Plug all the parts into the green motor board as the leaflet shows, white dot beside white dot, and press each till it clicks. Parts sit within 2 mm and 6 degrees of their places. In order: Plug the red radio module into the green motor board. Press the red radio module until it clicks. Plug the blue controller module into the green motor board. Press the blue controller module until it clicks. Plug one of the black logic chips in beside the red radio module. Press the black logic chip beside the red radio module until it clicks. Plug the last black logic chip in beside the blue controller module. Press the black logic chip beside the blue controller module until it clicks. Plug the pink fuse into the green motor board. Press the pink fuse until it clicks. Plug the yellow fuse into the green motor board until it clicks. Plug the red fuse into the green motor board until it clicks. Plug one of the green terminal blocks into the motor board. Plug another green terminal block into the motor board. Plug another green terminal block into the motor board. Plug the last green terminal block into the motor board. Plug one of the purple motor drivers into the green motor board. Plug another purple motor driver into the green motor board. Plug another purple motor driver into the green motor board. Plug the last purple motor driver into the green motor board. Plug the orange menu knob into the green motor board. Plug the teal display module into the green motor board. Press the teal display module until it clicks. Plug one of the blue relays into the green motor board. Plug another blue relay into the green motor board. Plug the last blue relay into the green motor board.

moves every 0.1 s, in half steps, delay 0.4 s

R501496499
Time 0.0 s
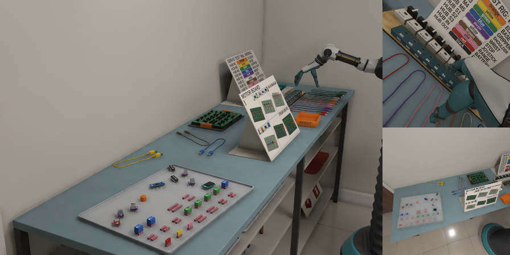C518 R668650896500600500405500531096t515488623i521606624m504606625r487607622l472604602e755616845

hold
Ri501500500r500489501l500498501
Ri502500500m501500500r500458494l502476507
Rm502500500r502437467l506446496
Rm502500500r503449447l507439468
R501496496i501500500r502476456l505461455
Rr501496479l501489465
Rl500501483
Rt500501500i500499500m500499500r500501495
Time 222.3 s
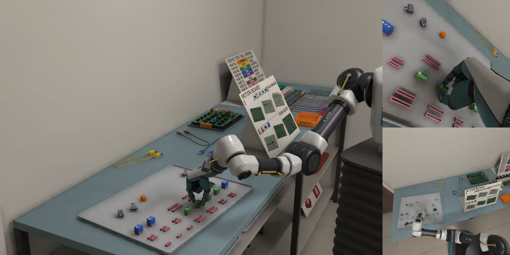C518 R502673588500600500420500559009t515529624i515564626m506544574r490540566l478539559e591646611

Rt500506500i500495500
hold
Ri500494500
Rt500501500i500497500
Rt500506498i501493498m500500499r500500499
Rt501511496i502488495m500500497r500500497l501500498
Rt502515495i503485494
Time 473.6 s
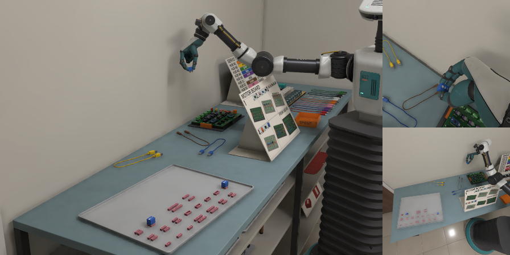C518 R502600777511592461407523528012t515534625i524560626m506561625r490542556l478542551e585594771

B469485496
B472487496
B475488497
B479490498
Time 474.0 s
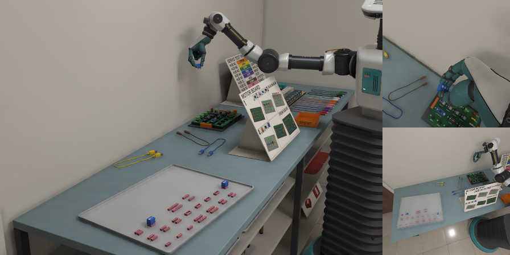C518 R512600795510592461407523529012t515534625i524560626m506561625r490542556l478542551e594594787

B482491498
B486493498
B489495499
B493497499
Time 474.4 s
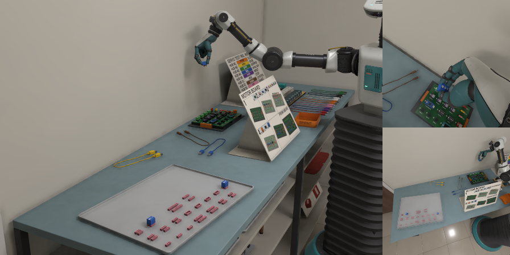C518 R519600809510592461407523530012t515534625i524560626m506561625r490542556l478542551e600594799

hold
hold
hold
R509524511
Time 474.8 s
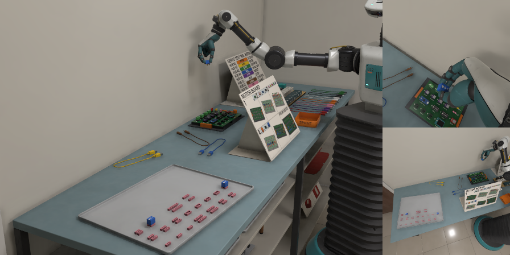C518 R522600814510591461407523530012t515534625i524560626m506561625r490542556l478542551e603594804

R517550526500502500500
R526574537507506498500
R530582535513510498500
R534584520520512499500
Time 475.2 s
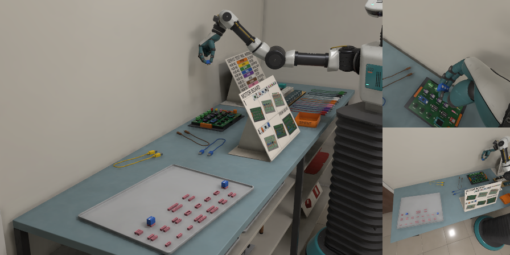C518 R522600814510592461408523530012t515534625i524560626m506561625r490542556l478542551e603596805

R536584505524512497500
R536582493528512499500
R536584481530510500500
R538588473528510501500
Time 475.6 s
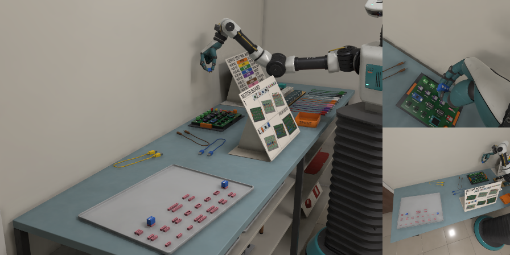C518 R525615821509594466409522536012t515534625i524560626m506561625r490542556l478542551e612611821

R542594465526508504500
R548600459523504507500
R552600455519500509500
R552594455515500511500
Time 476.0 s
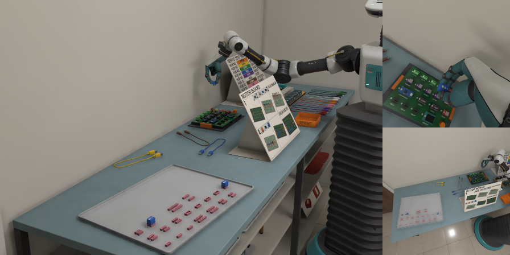C518 R532634819507599486413513547012t515534625i524560626m506561625r490542556l478542551e622619832

R545576462509498508500
R533562473505498507500
R519536485
R510518492
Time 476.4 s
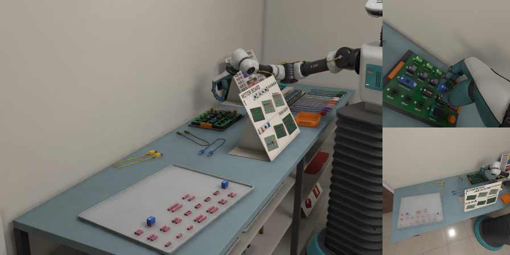C518 R541653812501600499413501550012t515534625i524560626m506561625r490542556l478542551e631623841

hold
hold
hold
hold
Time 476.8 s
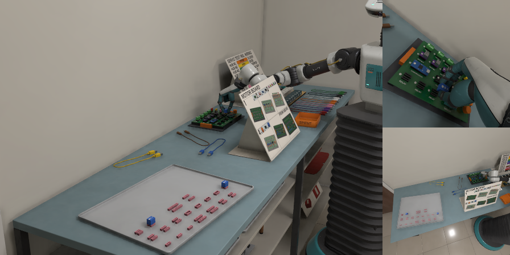C518 R545662808498600501413498549012t515534625i524560626m506561625r490542556l478542551e635627841

hold
R499494501
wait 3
R503506497
R504514498
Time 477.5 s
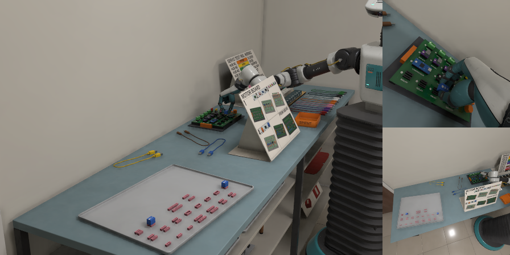C518 R545662809498600501413498549012t515534625i524560626m506561625r490542556l478542551e635627841

R504518498501500499500
R503514500
R501510499
R503506500
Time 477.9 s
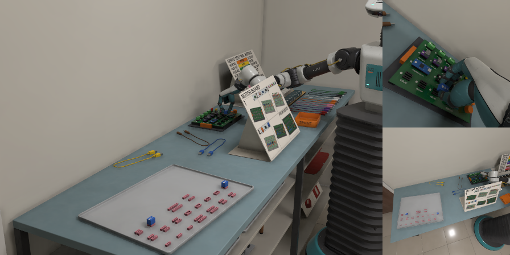C518 R545664809498600501413498549012t515534625i524560626m506561625r490542556l478542551e635629841

R503504500
hold
R501502499
R501502499
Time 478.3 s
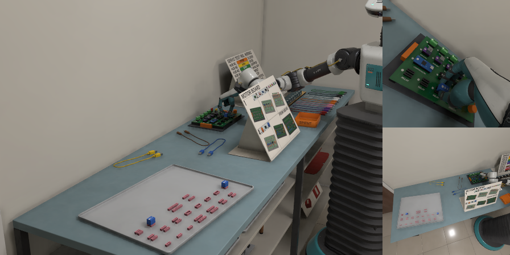C518 R545666809499600501413498549012t515534625i524560626m506561625r490542556l478542551e636632839

hold
hold
Rt502514496i499492498m500494498r500501500
Rt503524490i498487495m499489495r500501501l501500501
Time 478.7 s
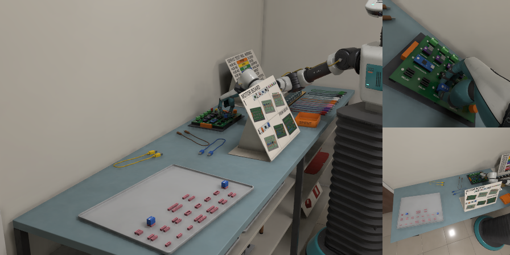C518 R545667809499600501413498549011t515534625i524560626m506561625r490542556l478542551e636633838

Rt505533484i497483493m499484492
R501502499t505533484i497483493
R501504499i497482493r500500499l500500499
R503508500
R503510500
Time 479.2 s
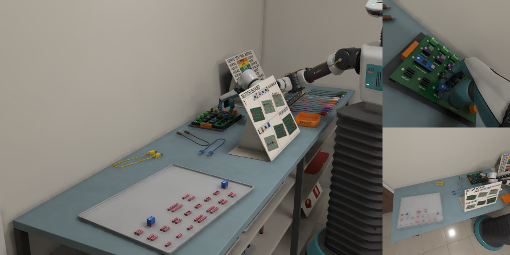C518 R545667809499600501413498549010t515535624i524560625m506560625r490543557l479542552e636633838

R501514499
R501516499
R501518499
R501518499
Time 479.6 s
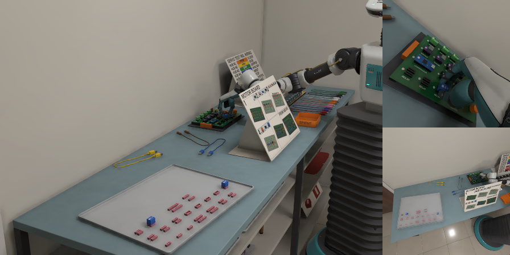C518 R545668809498600502413498549010t515535624i524560626m506560625r490543556l478542551e636634838

R501522499
R501520499
hold
R501520499
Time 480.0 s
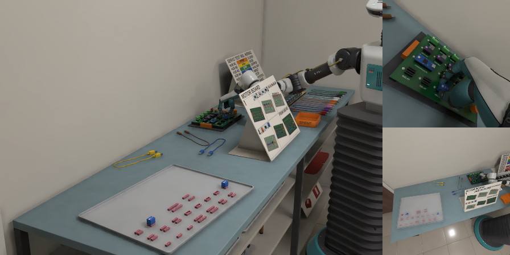C518 R545669809498600502413497549010t515535624i524559626m506560624r490543556l478542551e637636837

hold
hold
R501510499t502517494i498491497m499492497
R501502499t501500500i500499500m500499500
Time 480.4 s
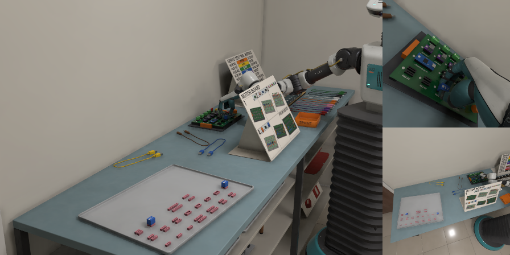C518 R545669809498600502413497549010t515535624i524559625m506560624r490543556l478542551e637636837

R501502499t500498500i500502500m500502500
R503500497t500497500i500504500m500504500
R503494497t500497500i500505500m500505500
R503482497m500503500
R504472498m501500500r500499502l500499501
R503462500m500499500r500499504l500498504
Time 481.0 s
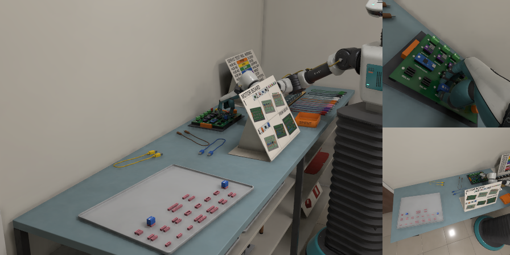C518 R545670809499600502413498549015t515531624i524561626m506562625r490543556l478542551e637635837

R495452509498502496500m500500501l500499503
R483444519497504492500r500499506l501499505
R466428534492504488500
R457414545489504485500r500499505l500500503
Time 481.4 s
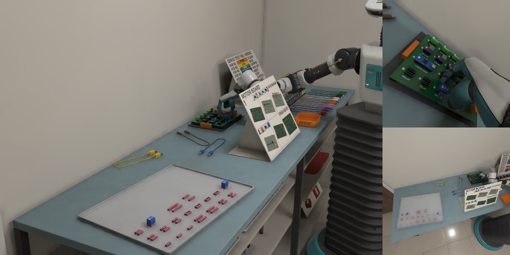C518 R545666809499600502413498549020t515529624i524565626m507564625r490542558l478541552e636632839

R453402546485502487500r500500502l500500502
R455400540481500488500r500500502l500500502
R459398530477496493500
R464396524474492496500
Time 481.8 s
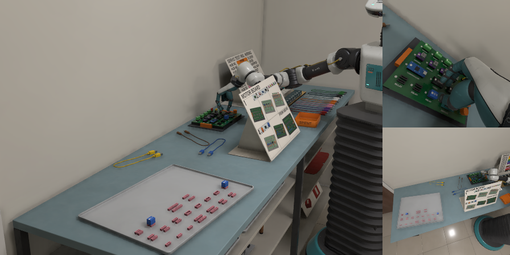C518 R541655813505600498414505551021t515529624i524565626m507565626r490541563l479540557e629626837

R470392518474490498500l500499501
R475388513476488503500
R481386507476486505500
R485380505478484510500
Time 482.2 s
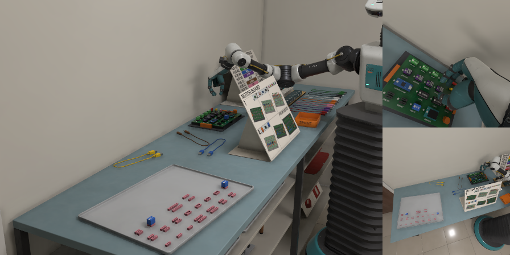C518 R531635820513598483414520547021t515529624i524565626m507565626r490540566l478540559e618621826

R490378505479484511500
R499388504484488512500
R503410503491490510500
R504446501
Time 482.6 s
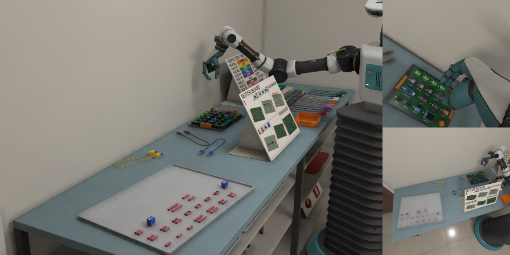C518 R527617822513594470411525537021t515529624i524565626m507565626r490540566l478539560e608607815

hold
R504494498499500501500
hold
R506496500
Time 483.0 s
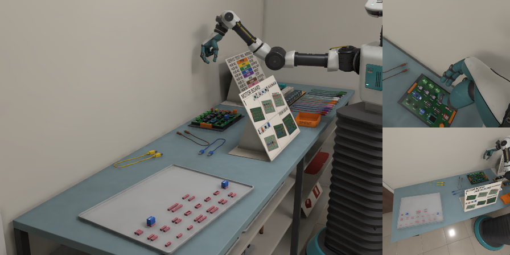C518 R525597823510592462406521527021t515529624i524565626m507565626r490540566l478539560e604592809

hold
hold
B502501500
B507506501
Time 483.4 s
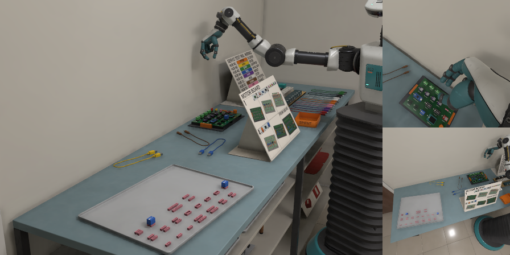C518 R525596823510592461406521527021t515529624i524565626m507565626r490540566l478539560e605592809

B514513503
B521519505
B528525506
B534531507
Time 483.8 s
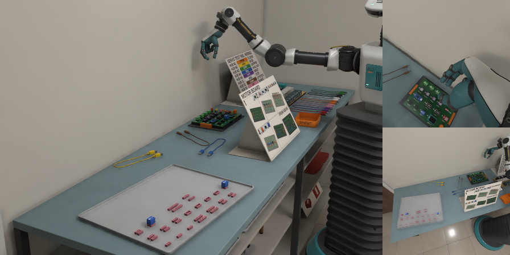C518 R525596822509592461406521527021t515529624i524565626m507565626r490540566l478539560e604592808

B540536509
B543539510
B547542510
B549544510
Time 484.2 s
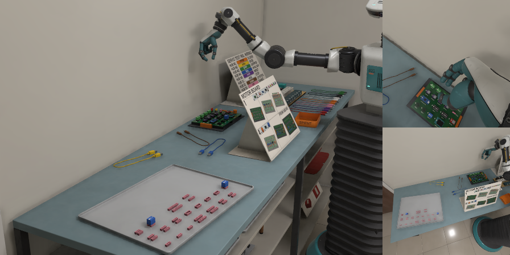C518 R521596804510592461406521525021t515529624i524565626m507565626r490540566l478539560e600593791

B550545511
B551546511
B549544510
B547542510
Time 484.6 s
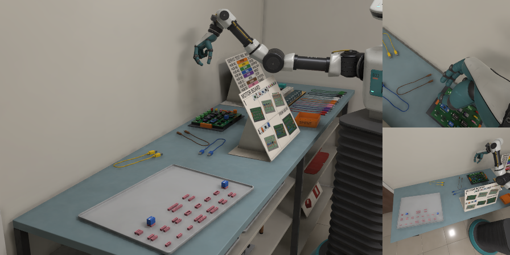C518 R514596777511592461405521523021t515529624i524565626m507565626r490540566l478539560e593593763

B543539510
B539535509
B534530507
B528525506
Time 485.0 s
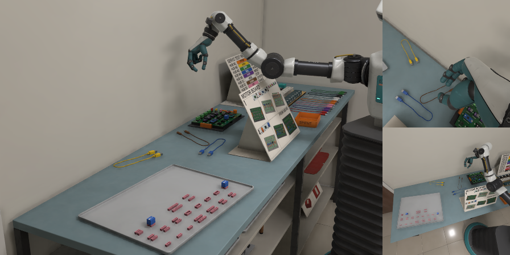C518 R507596743512592462404521520021t515529624i524565626m507565626r490540566l478539560e586593732

B521520504
B515513503
B508506502
hold
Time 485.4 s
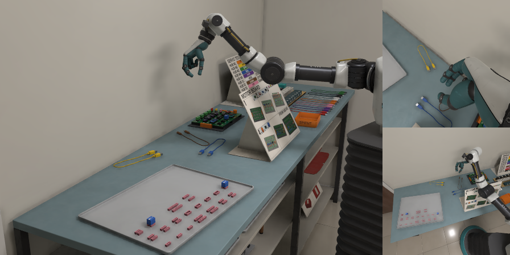C518 R502596718513592462404521517021t515529624i524565626m507565626r490540566l478539560e582592711

hold
R506496500
hold
hold
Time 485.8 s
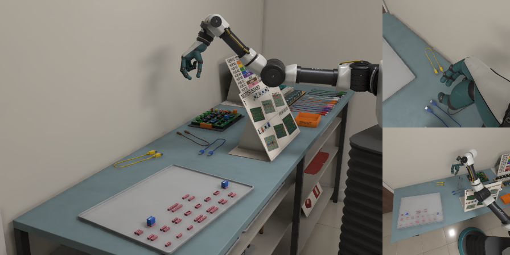C518 R501596709514592462404521517021t515529624i524565626m507565626r490540566l478539560e581592705

hold
hold
hold
R499510475506504500500t500499500m500501500
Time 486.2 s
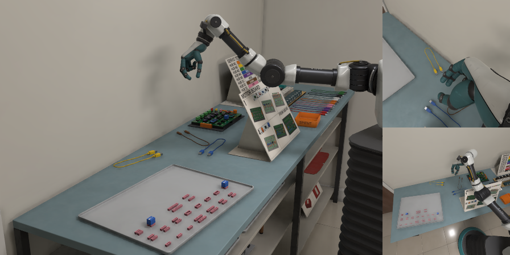C518 R501596710514592462404521517021t515529624i524565626m507565626r490540566l478539560e581592704

R492526444511508497500
R487544413518512495500
R488552400521514495500
R492558393521514495500
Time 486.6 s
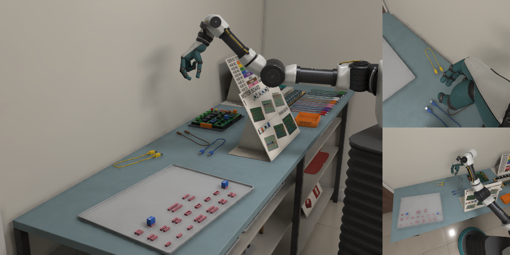C518 R501597709513592463404521518021t515529624i524565626m507565626r490540566l478539560e581593704

R496562391520514496500
R505564394520514499500
R512568395518514501500
R519570396517512502500
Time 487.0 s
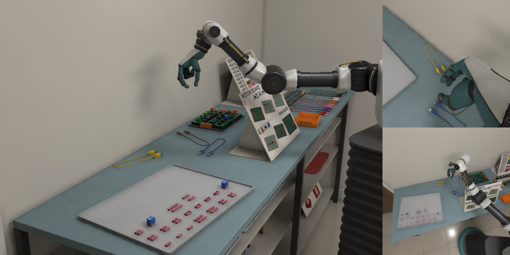C518 R498606694514595472406522527022t515528624i524565626m507566626r490540566l478539560e580601691

R523570397516512503500
R530570398516512503500
R535570402513512504500
R542570403512512505500
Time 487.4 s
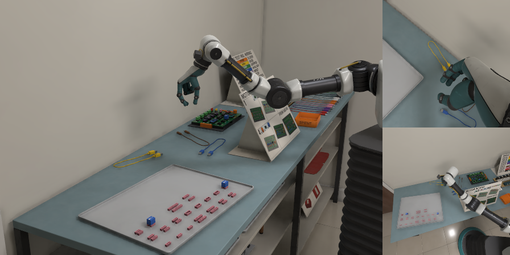C518 R498619674513598483409519538022t515528624i524565626m507566626r490540566l478539560e582612677

R548570408510510504500
R555570410509510505500
R558570412509510505500
R562570416507510507500
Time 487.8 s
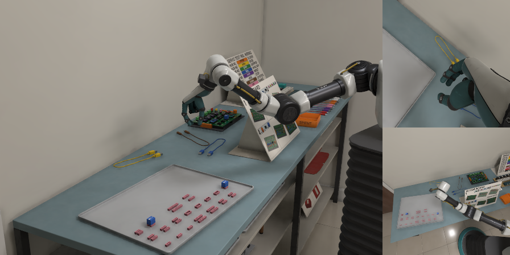C518 R503633655509599491412512547022t515528624i524565626m507566626r490540566l478539560e589623664

R567570420506510508500
R569570430505510507500
R562566440503508506500
R547556457502506504500
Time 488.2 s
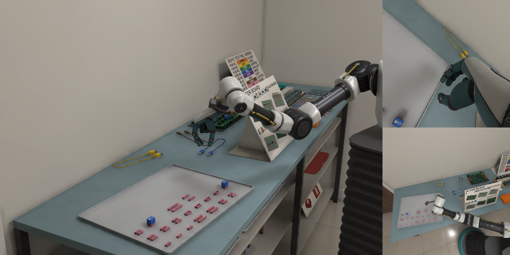C518 R513647639505600497415506553022t515528624i524565626m507566626r490540566l478539560e599634654

R534546471
R518526486501502501500
hold
R503498500
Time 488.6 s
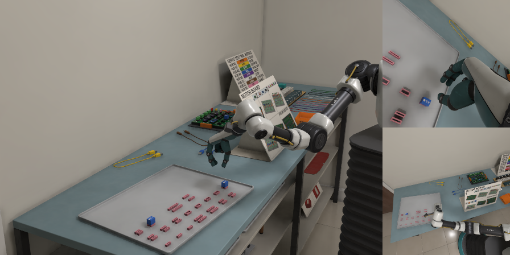C518 R525661625500600500419500558022t515528624i524565626m507566626r490540566l478539560e610643647

hold
hold
R501512501
R501526501
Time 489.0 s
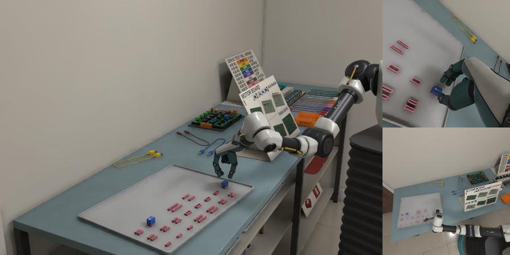C518 R527665623500600500419499559022t515528624i524565626m507566626r490540566l478539560e613645646

R503532500499502499500
R503524500
R503516500
R503512500
hold
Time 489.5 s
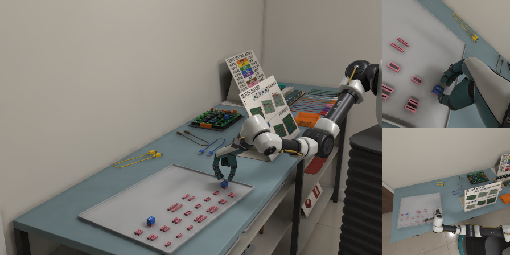C518 R527670623500600500420500559022t515528624i524565626m507566626r490540566l478539560e613646647

hold
hold
Rt500505500i500494500m500494500
hold
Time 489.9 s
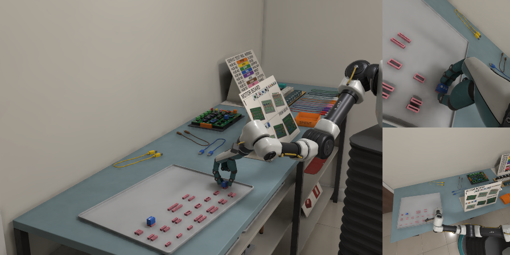C518 R527673623500600500420500560022t515528624i524565626m507566626r490540566l478539560e614647647

Rt500505500i500493500m500494500
Ri500497499m500495499
Rt501504499i499496499m500497499l501500499
Rt501509497i499495498m499496498r500500497l501501498
Rt501511496i499495498l501501497
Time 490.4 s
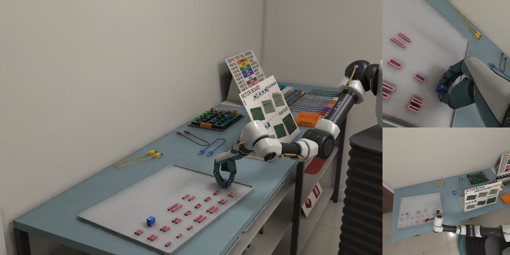C518 R527673623500600500420500560014t515532625i524560626m507561626r490540566l478539560e614647647

R503492500t501512497i499493498m499494498r500500497
R503488500t501511497r500500497l500500498
R503480500r500500497l500500498
R503470500m500494497r500500497l500500498
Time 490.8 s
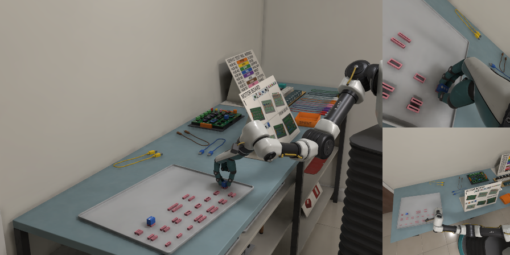C518 R527673623500600500420500560012t515533624i524559626m506560626r490540563l479540557e614647647

R500452503
R495436509499500501500r500500497l500501498
R483418522496498502500
R469406537494498500500
